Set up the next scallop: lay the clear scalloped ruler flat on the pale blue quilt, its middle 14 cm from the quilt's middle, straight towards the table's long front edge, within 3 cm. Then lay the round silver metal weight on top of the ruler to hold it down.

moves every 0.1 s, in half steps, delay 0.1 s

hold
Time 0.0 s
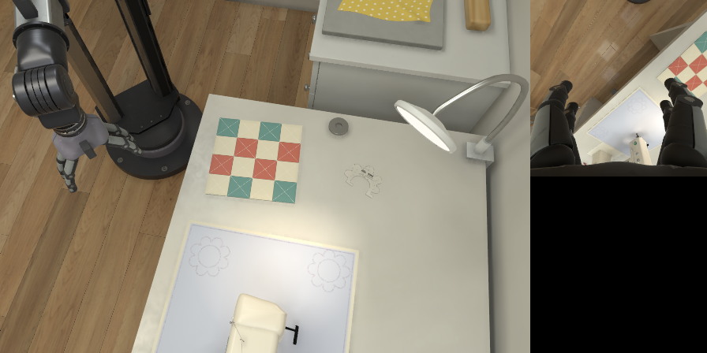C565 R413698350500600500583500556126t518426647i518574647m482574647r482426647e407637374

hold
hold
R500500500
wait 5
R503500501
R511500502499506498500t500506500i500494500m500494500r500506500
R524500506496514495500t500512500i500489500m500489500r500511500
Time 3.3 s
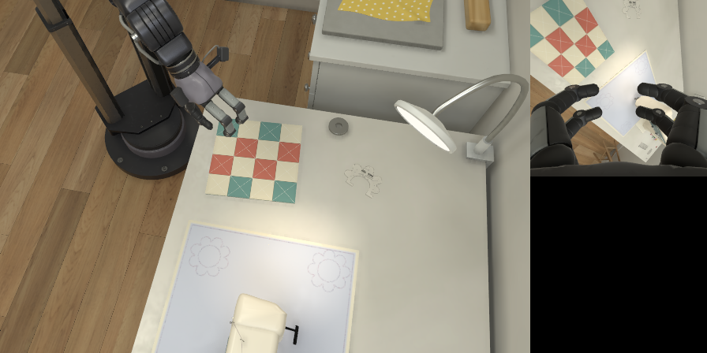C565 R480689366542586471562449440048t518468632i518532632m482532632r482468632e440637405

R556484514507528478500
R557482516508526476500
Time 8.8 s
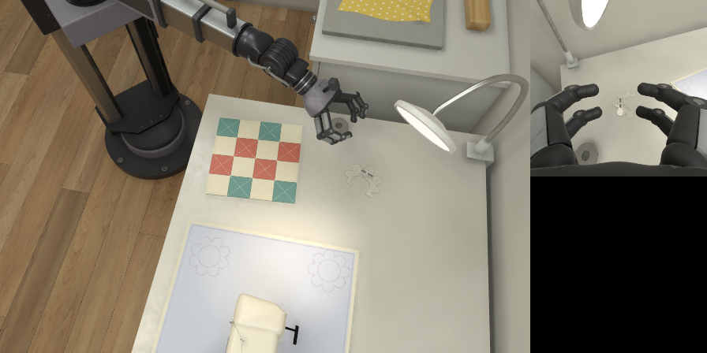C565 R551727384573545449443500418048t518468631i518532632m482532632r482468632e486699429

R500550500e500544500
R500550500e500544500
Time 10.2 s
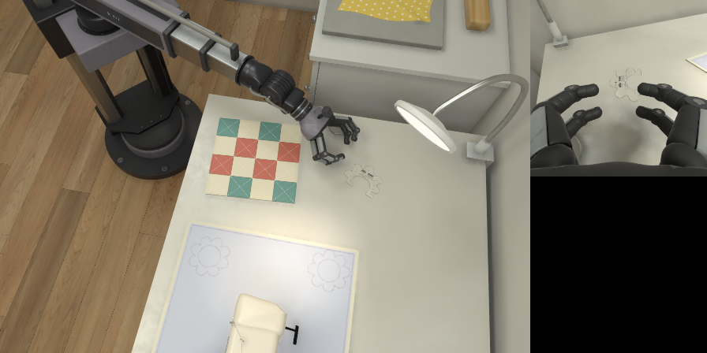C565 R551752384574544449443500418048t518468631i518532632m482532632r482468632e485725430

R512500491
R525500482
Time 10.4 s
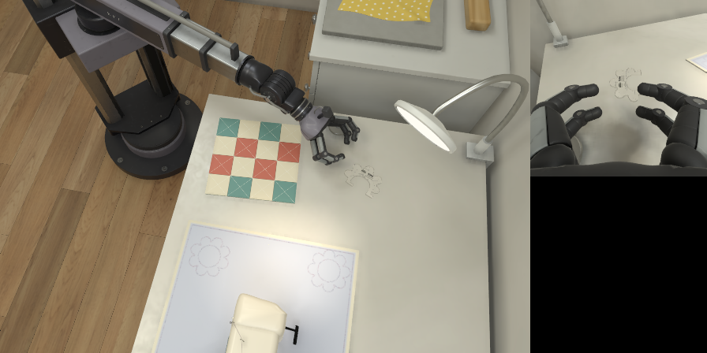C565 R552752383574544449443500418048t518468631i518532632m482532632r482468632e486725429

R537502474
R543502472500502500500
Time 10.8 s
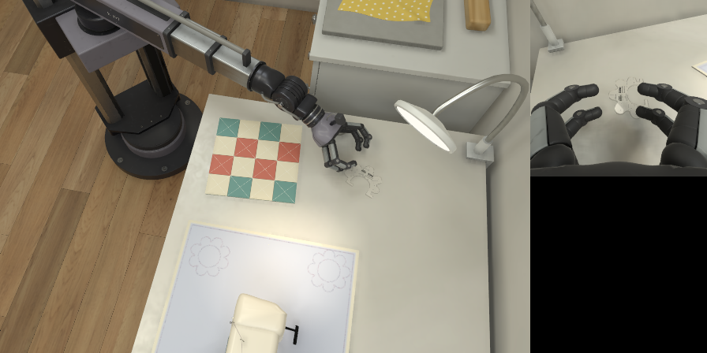C565 R560753378573544448442500418048t518468631i518532632m482532632r482468632e493725425

R530506478503502503500
R525506482503500503500
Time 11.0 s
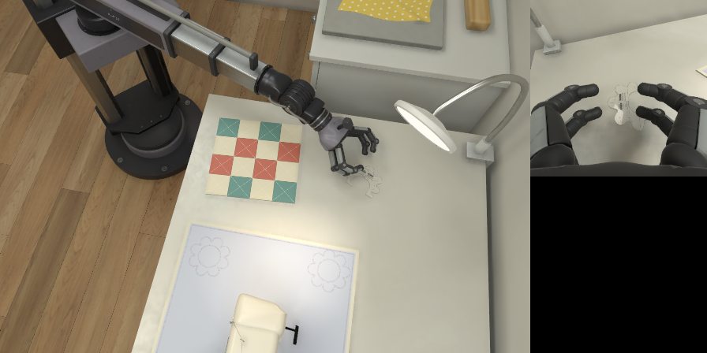C565 R564753375572546448442500419048t518468631i518532632m482532632r482468632e499725421

R522508484503500503500
R516508490501500504500
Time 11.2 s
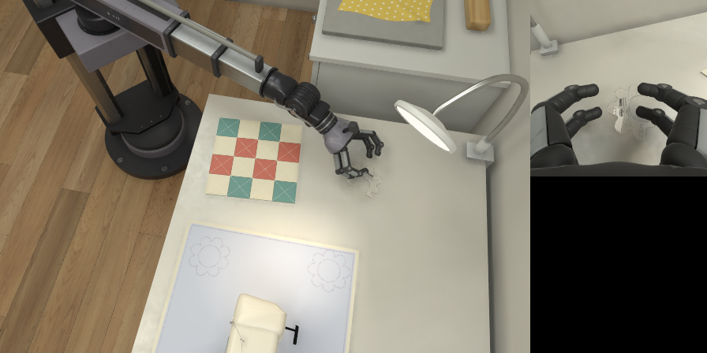C565 R566754374572547449442500419048t518468631i518532632m482532632r482468632e501725420

R509508495501500504500
R503506497
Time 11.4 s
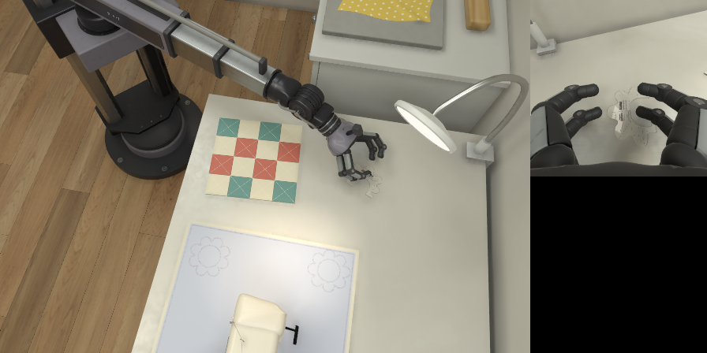C565 R568755373571548449442500419048t518468631i518532632m482532632r482468632e503725418

R501504497501500502500
hold
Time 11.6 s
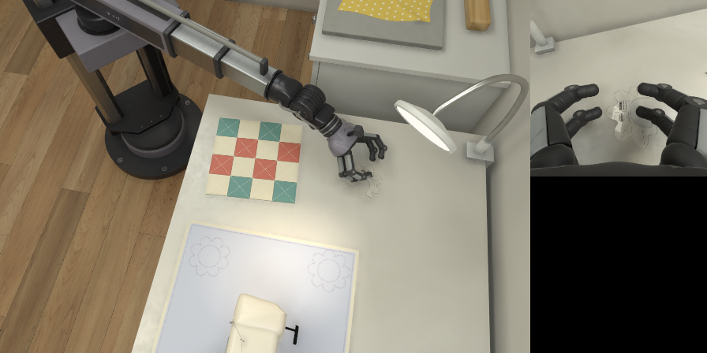C565 R568756372571549449442500419048t518468631i518532632m482532632r482468632e504725418

hold
hold
R504506499503502501500
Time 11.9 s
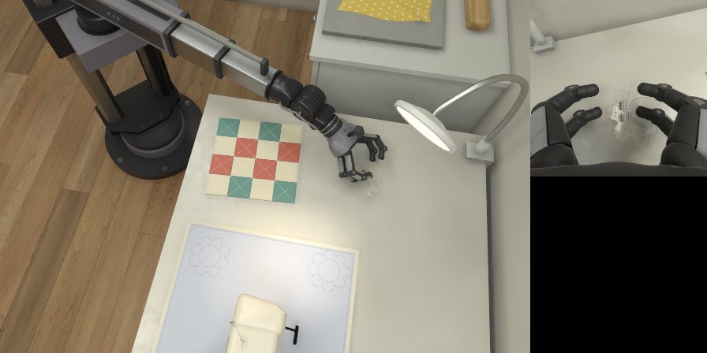C565 R568756372571549449442500419048t518468631i518532632m482532632r482468632e504725418

R508510497506502504500
R508514497504502505500
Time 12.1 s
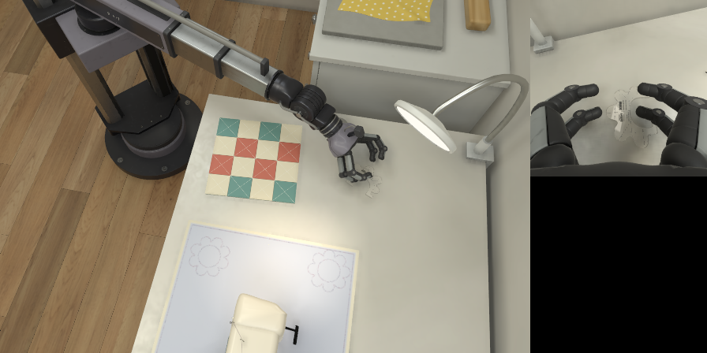C565 R568756372570550449441500419048t518468631i518532632m482532632r482468632e505725417

R504514499505500507500
R502512499504500505500
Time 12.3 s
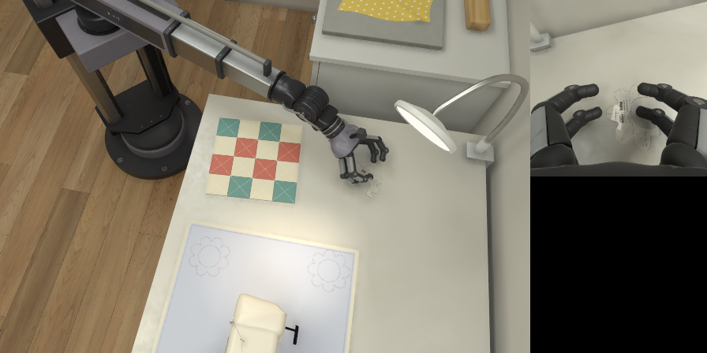C565 R569758372568553450441500420048t518468631i518532632m482532632r482468632e507725416

R501510497504500505500
R500508500
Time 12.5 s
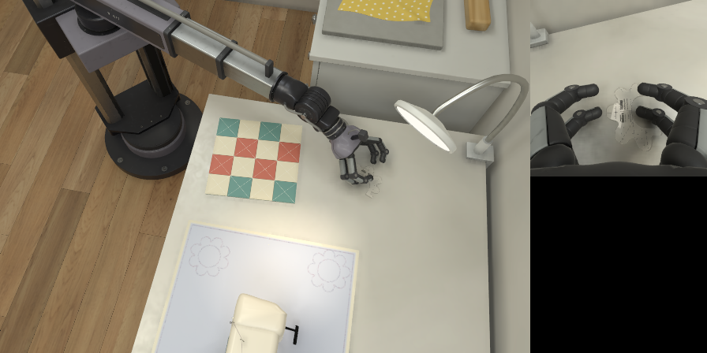C565 R569759372568555451441500419048t518468631i518532632m482532632r482468632e507725416

R500506500503500503500
R500504500
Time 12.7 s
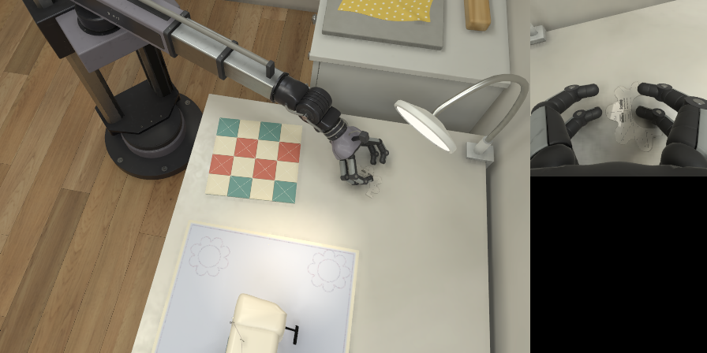C565 R569760372567556451441500419048t518468631i518532632m482532632r482468632e508725416

hold
hold
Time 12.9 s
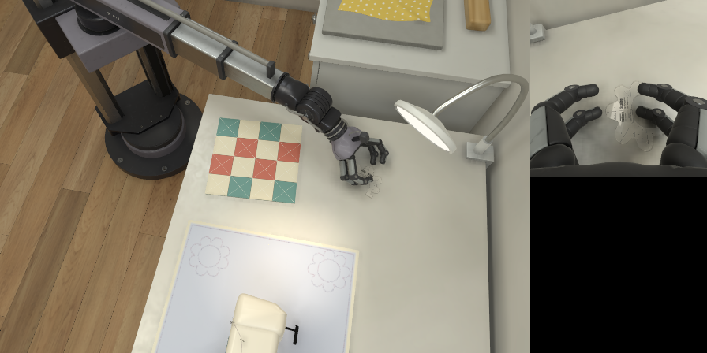C565 R569760372566557452441501419048t518468631i518532632m482532631r482468632e508725415

Rt500505499i500495499m500495499r500505499
R503502501t500511499i500490499m500490499r500511499
Rt500501499i500498499m500498499r500502499
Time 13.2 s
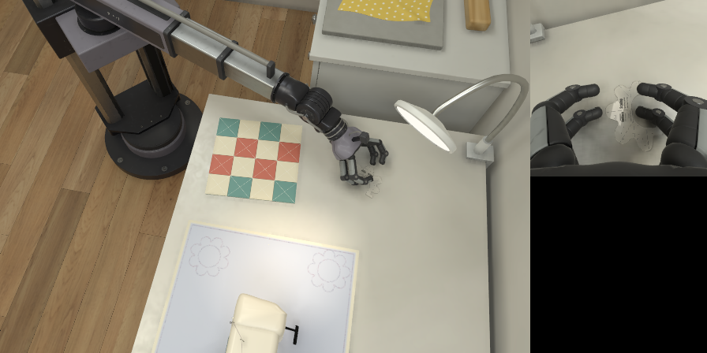C565 R569760372566557452441500419043t518471631i518530631m482530631r482470631e508725415

R502500499t500503499i500494498m500493498r500507498
Rt500504498i500492497m500491497r500508497
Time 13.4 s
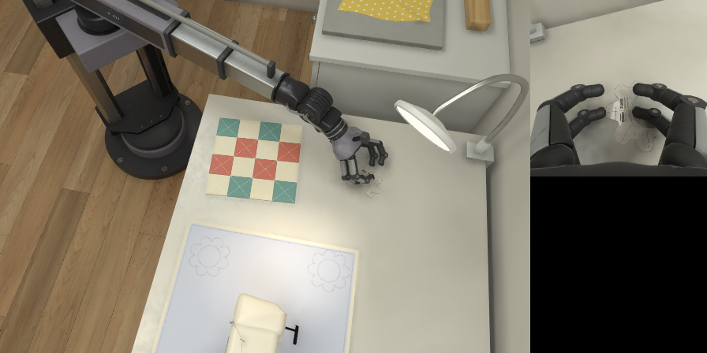C565 R570761372566557452441501419037t518473630i518526630m482527630r482474630e508725415

Ri500492497
Rt500504499i500494498r500508497
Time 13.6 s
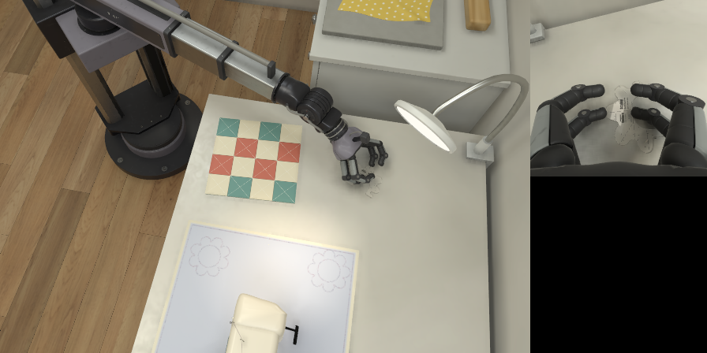C565 R570760372566557452441501419026t518478629i518520628m482524630r482475630e508725415

Ri500498499
Ri500499500
hold
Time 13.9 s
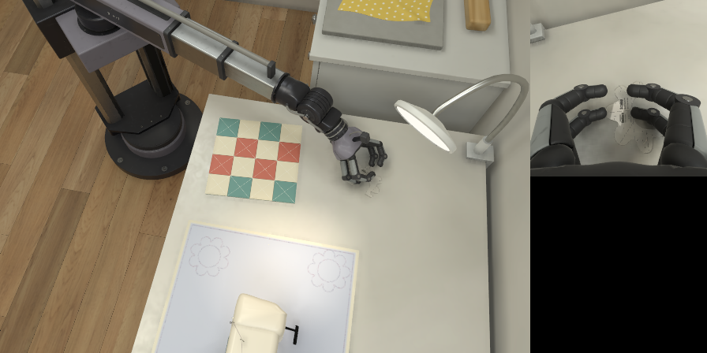C565 R570760372566557452441501419022t518479629i518518627m482524630r482475630e508725415

R500496500497500499500
R500492500497500497500
R499486503495500493500
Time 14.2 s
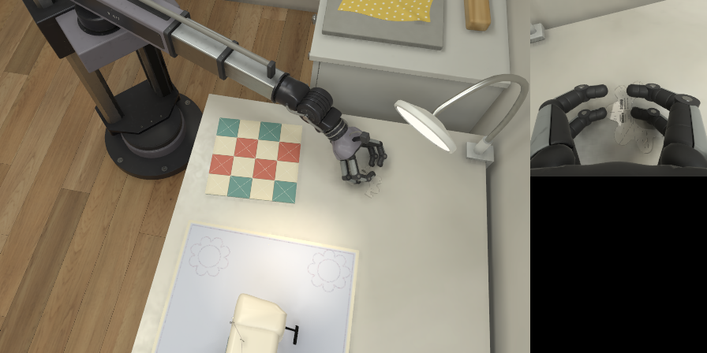C565 R570760372566557451441500419022t518480629i518518628m482525630r482475630e508725416

R498482501494500489500
R498478501492500490500
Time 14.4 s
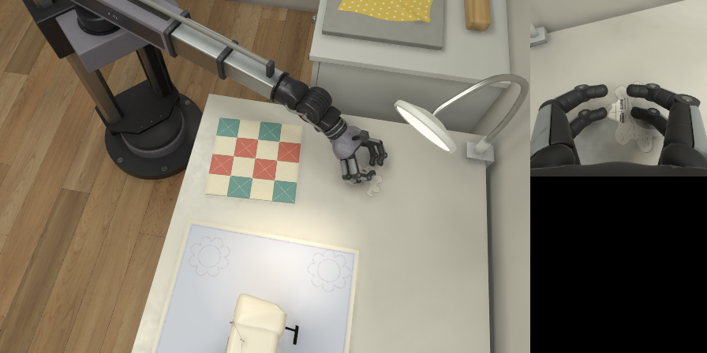C565 R570759372568554450441500419022t518480629i518518628m482525630r482475630e507725416

R498478501492500490500
R499484503
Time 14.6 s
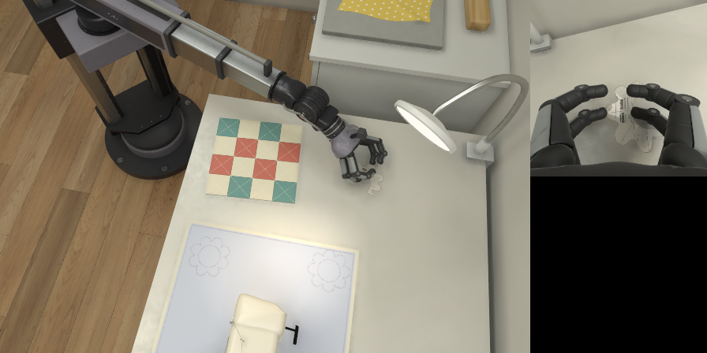C565 R569756372570549449441500419022t518480629i518518628m482525630r482475630e505726418

hold
hold
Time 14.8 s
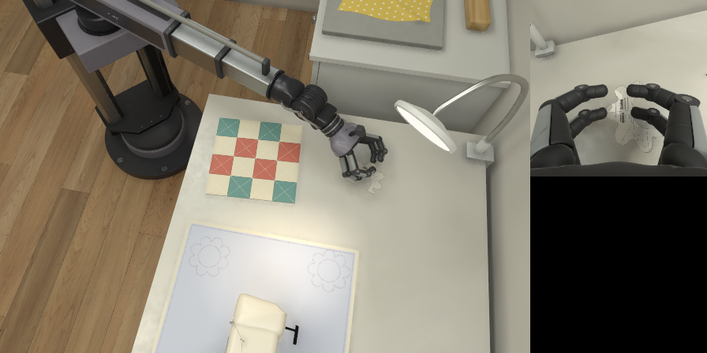C565 R569755372571547448441500419022t518480629i518518628m482525630r482475630e505725418

hold
R489494493497500497500
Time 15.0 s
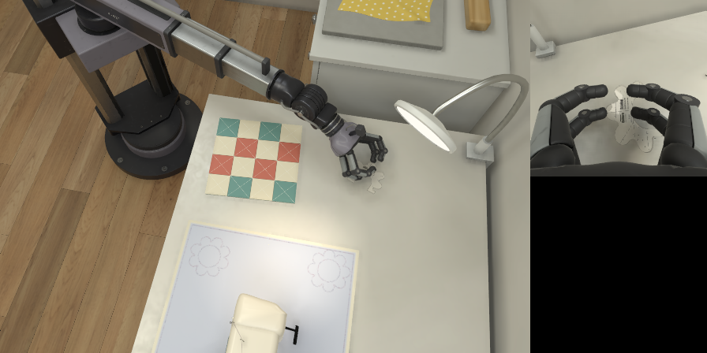C565 R569754372571547448441500419022t518480629i518518628m482525630r482475630e505725418

R474488486496500495500
R450488474496502495500
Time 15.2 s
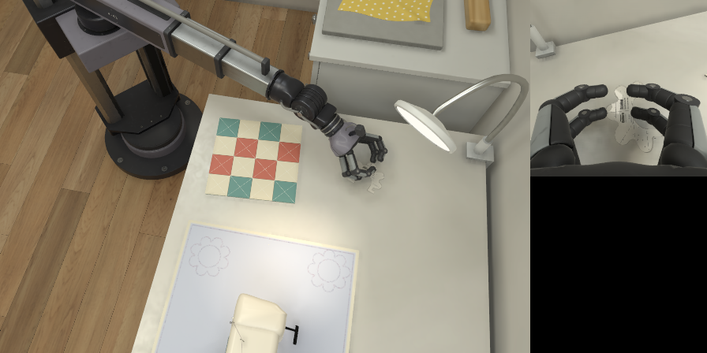C565 R568754371572546447441500419022t518480629i518518628m482525630r482475630e502725417

R431492461497502497500
R418496455
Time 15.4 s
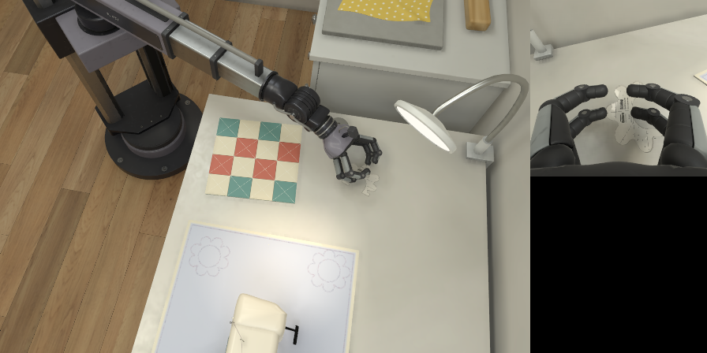C565 R561752368572544446440500420022t518480629i518518628m482525630r482475630e495725415

R409498450499502498500
R408500446500504500500
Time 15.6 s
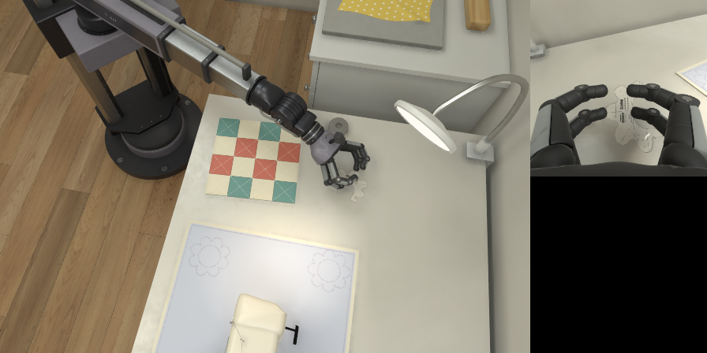C565 R554752364572543446440500420022t518480629i518518628m482525630r482475630e491725412

R408500446
R408500446500504500500
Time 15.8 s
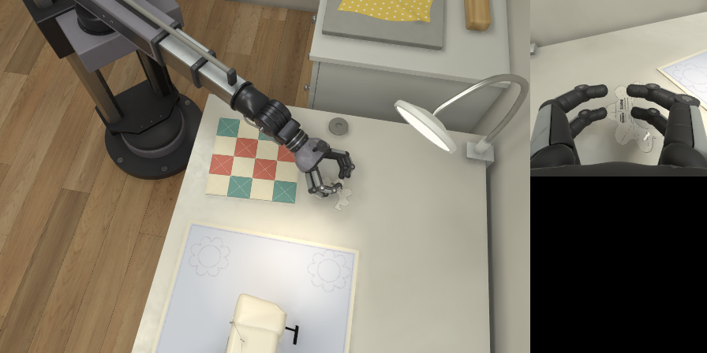C565 R542752356571543445439500421022t518480629i518518628m482525630r482475630e477725406

R407500444
R409502444500504500500
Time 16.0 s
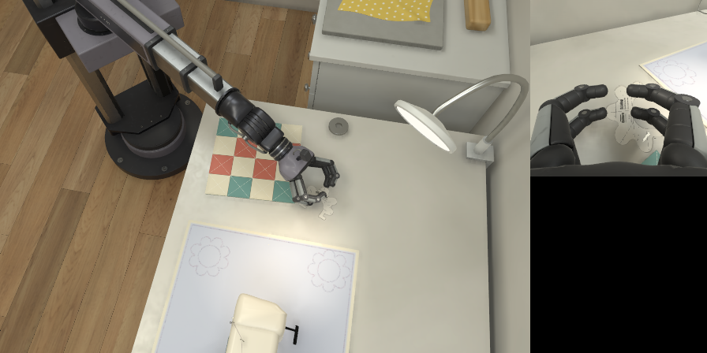C565 R534752352571543444438500421022t518480629i518518628m482525630r482475630e473725404

R409502442500504500500
R413500442498504501500
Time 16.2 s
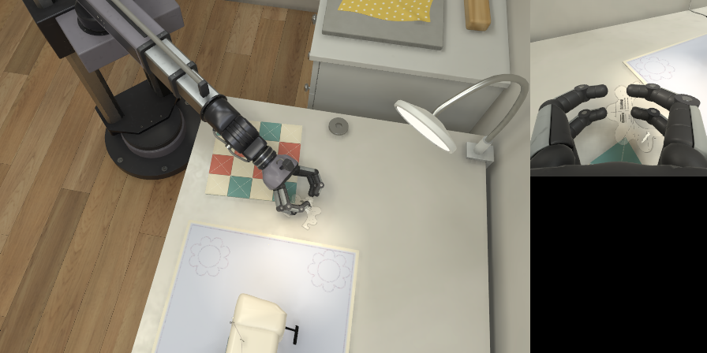C565 R524752346570543444437500422022t518480629i518518628m482525630r482475630e464725399

R410500441498506501500
R412502440500506500500
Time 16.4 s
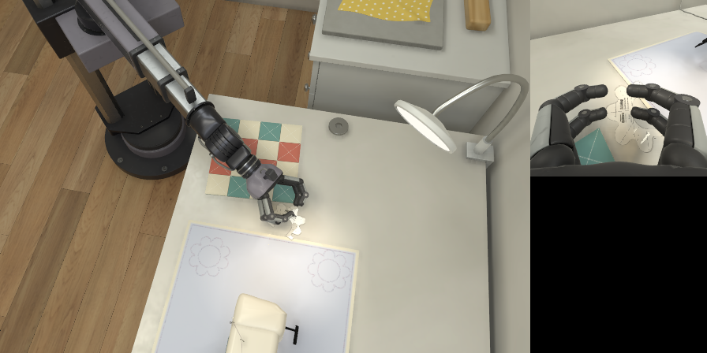C565 R511752338569543442436500423022t518480629i518518628m482525630r482475630e452725392

R414502440
R415502435500504500500
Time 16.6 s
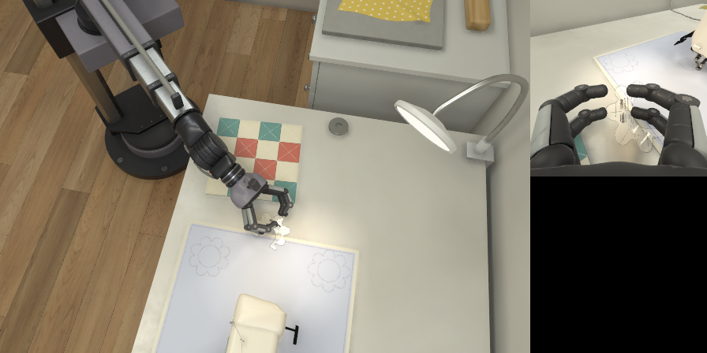C565 R502752331568543441435500424022t518480629i518518628m482525630r482475630e444725387

R414500433
R418500434500504500500
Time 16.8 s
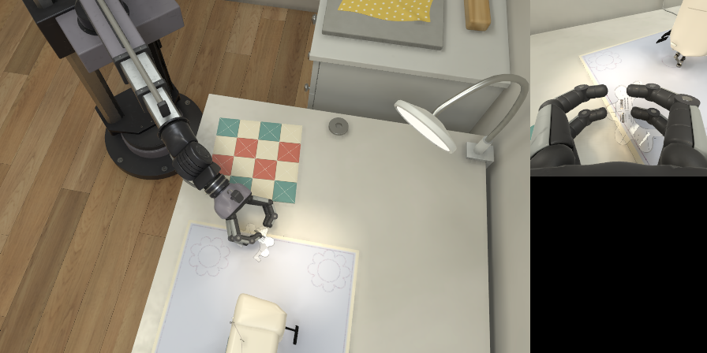C565 R492752324568543441434500425022t518480629i518518628m482525630r482475630e437725381

R419500429500506500500
R428502430
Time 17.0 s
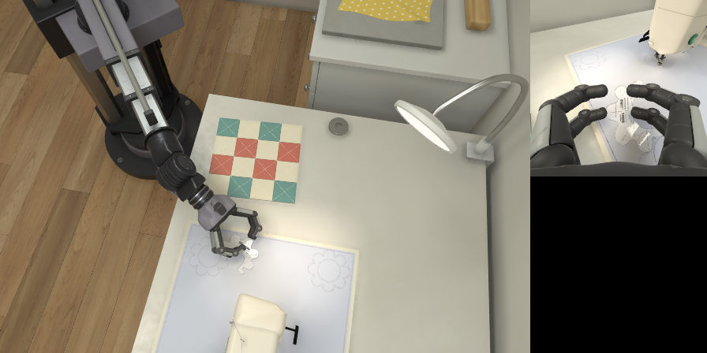C565 R485752318567543440433500426022t518480629i518518628m482525630r482475630e433725378

R432500429
R441500430498502501500
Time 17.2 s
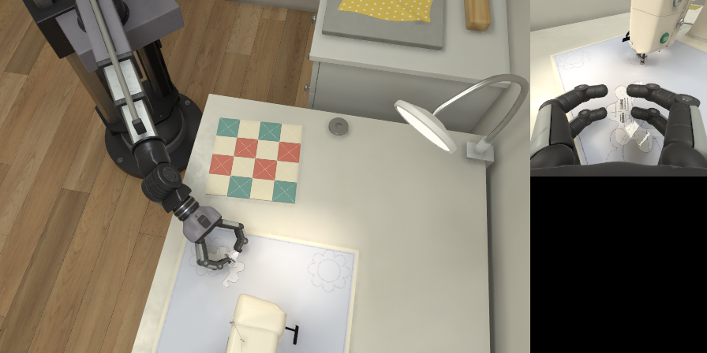C565 R477752311566543439432501427022t518480629i518518628m482525630r482475630e427725371

R451502435501504502500
R462508437
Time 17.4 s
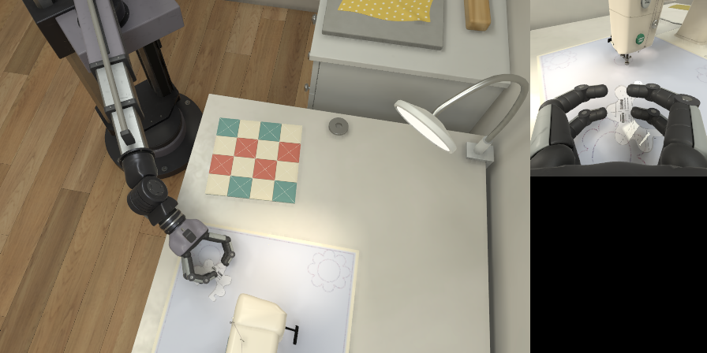C565 R469752301566543438432500427022t518480629i518518628m482525630r482475630e420725361

R474512441504502505500
R483516449507502508500
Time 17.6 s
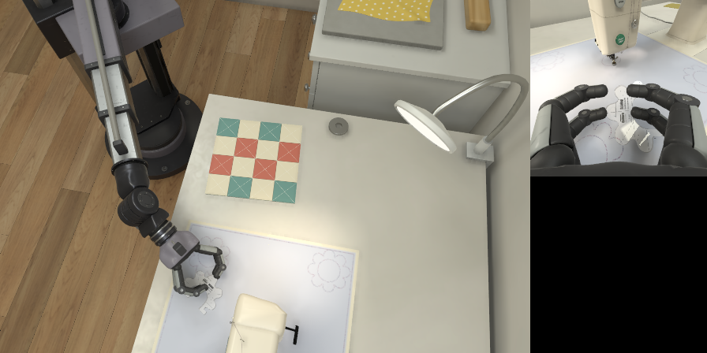C565 R465753294565544438431500428022t518480629i518518628m482525630r482475630e418726354

R493520458508502510500
R498522471508500510500
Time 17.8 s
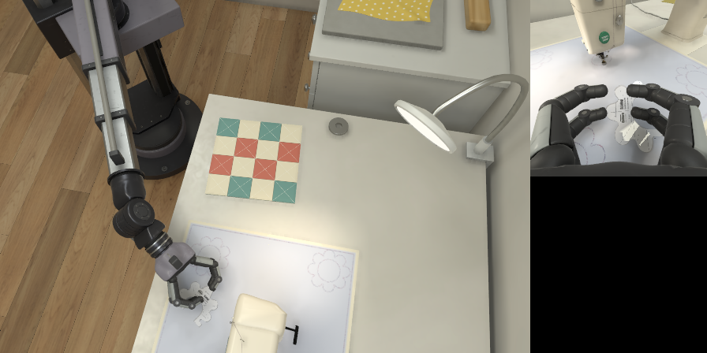C565 R464754290564547439431500428022t518480629i518518628m482525630r482475630e418725351

R500520483507500508500
R501514491506502506500
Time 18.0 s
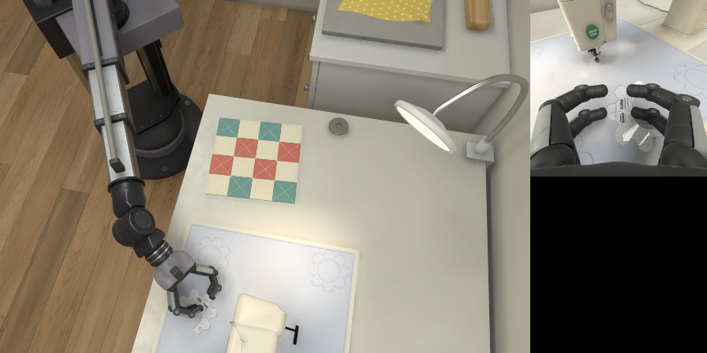C565 R464757286562551441431500428022t518480629i518518628m482525630r482475630e419725347

R501510497
R500506500503500501500
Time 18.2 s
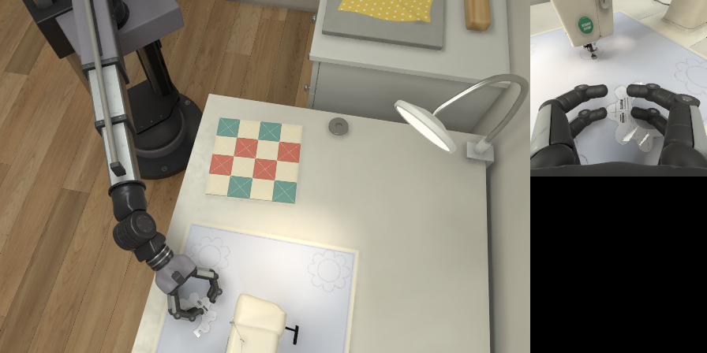C565 R464759285560555441430500428022t518480629i518518628m482525630r482475630e420725345

hold
hold
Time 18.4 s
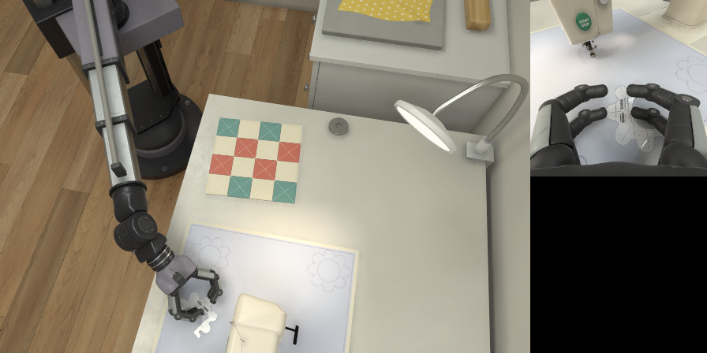C565 R464759285560555442430500428022t518480629i518518628m482525630r482476630e420725345

hold
Rt500499500i500501500r500507497
Rt500496501i500505502m500498499r500502499
Rt500491502i500512503m500504501r500495501
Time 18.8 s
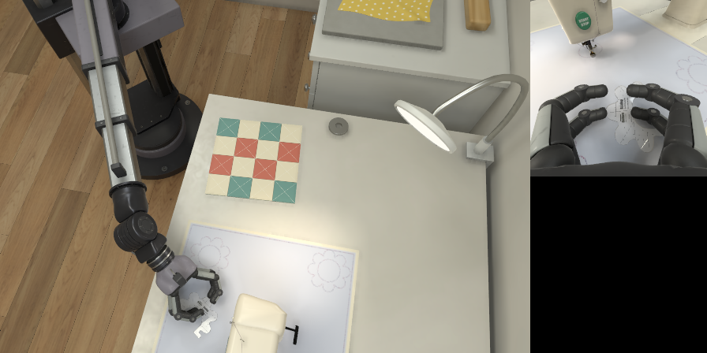C565 R464759285560555442430500428023t518479629i518518628m482525630r482475630e420725345

Rt500490502i500513503m500508501r500492501
Ri500510502m500508501r500492501
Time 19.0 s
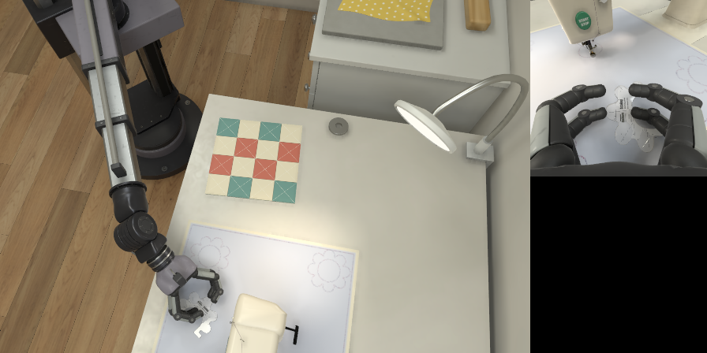C565 R464759285560555442430500428036t518473630i518525630m482527630r482473630e420725345

Rt500496501
Rm500503501r500498501
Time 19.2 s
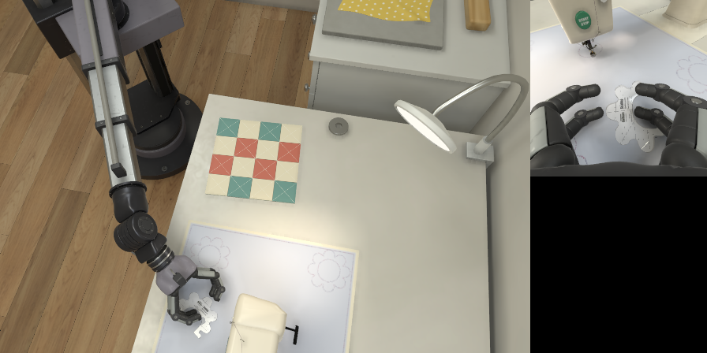C565 R464759285560555442430500428045t518469631i518530631m482531631r482469631e420725345

hold
hold
R501490502495500498500t500497504i500505506m500506507r500496506
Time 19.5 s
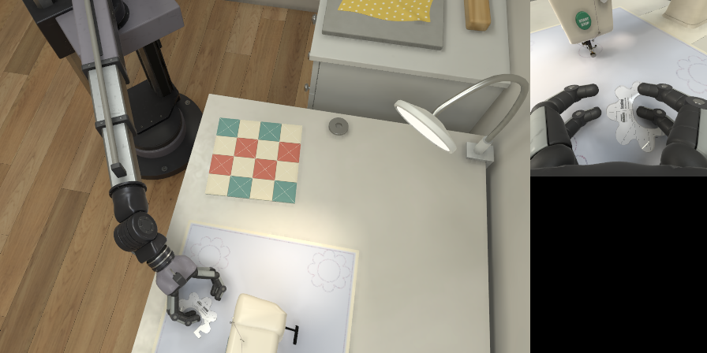C565 R464759285560555442430500428049t518467631i518532631m482533631r482467632e420725345

R503480508491500493500t500494509i500508510m500510511r500493509
R511470526487498488500t500493509m500506509r500494508
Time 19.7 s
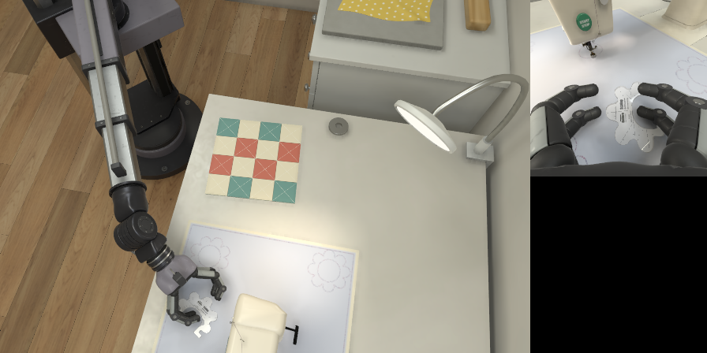C565 R464759285560554441430500428051t518467633i518534633m482535633r482466633e420725345

R523464545486498486500t500496505m500501503
R537474567490498491500m500498500
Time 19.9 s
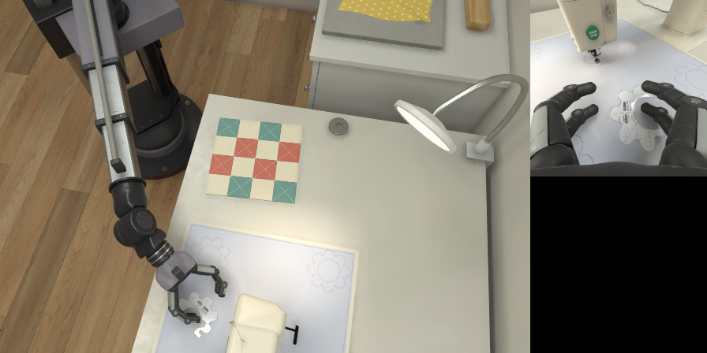C565 R465755288563549439431500428062t518462640i518540640m482542641r482460640e419725349

R550490584496496495500t500498501
R554498589499496498500t500499500
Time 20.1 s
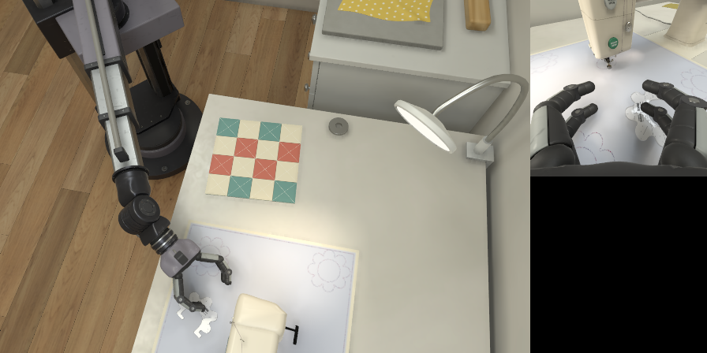C565 R470752297565543438431499427064t518460641i518540641m482540641r482460641e423725361

R554498589500496500500t500500499
R553500587500494500500t500501499
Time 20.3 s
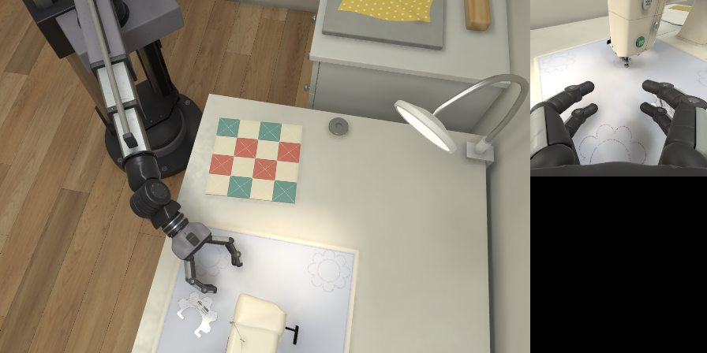C565 R475752305566543439432500427065t518459642i518540641m482540641r482460641e425725366

R556500590500494500500
R556498588499494498500
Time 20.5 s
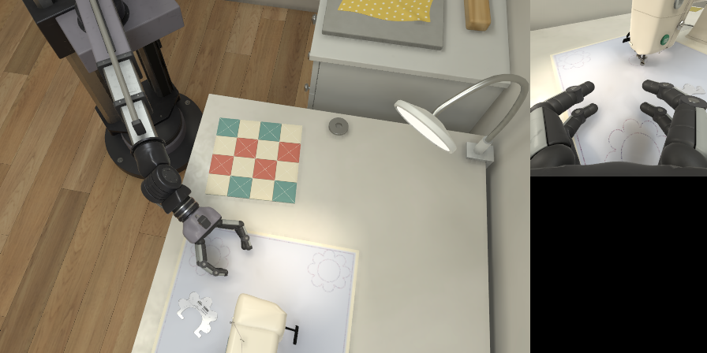C565 R481752315567543440434499425064t518460641i518540641m482540641r482460641e429725374

R556498588499492498500
R557500586500492500500
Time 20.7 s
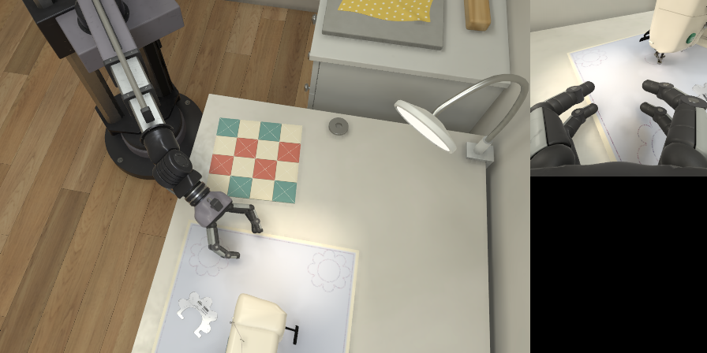C565 R488751327569542442436500423064t518460641i518540641m482540641r482460641e435725387

R559500587500492500500
R557498588499492498500
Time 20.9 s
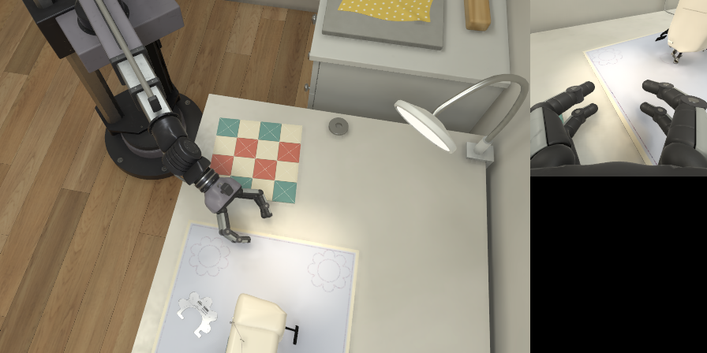C565 R493752334570543443437499422064t518460641i518540641m482540641r482460641e438725391

R557498588499492498500
R558500583500492500500
